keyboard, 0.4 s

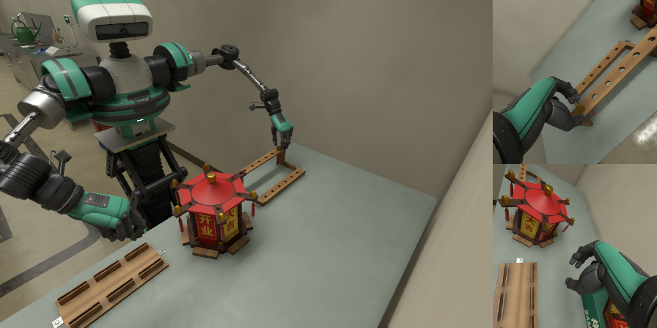R -279 452 401, 0 100 2, 97 -1 23, 28, tips 15 25 124, 24 68 125, 6 68 125, -10 40 66, -21 40 60. L 141 572 1016, 0 100 0, -54 0 84, 31, tips 15 -24 125, 24 -70 125, 6 -70 125, -10 -41 66, -22 -39 60. Base. Camera 689, 0 55 83, 100 1 0

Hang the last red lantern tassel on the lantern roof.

L> f6
